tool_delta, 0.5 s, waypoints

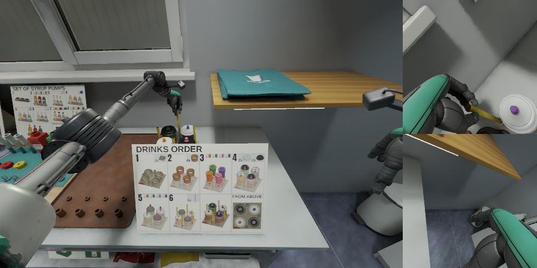R 378 259 209, 0 100 0, 68 0 74, 96, tips 15 -12 123, 21 106 124, 4 106 125, -13 107 122, -28 104 102. L -133 347 668, 1 100 -1, -31 -1 -95, 7, tips 15 -35 125, 24 -58 126, 7 -55 125, -10 -40 65, -21 -40 58. Base. Camera 554, -1 59 81, 100 2 0

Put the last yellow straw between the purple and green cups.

R500500500 L502500507500500511499t500499500i500500500m500501500r500500500l500500500 B500500500
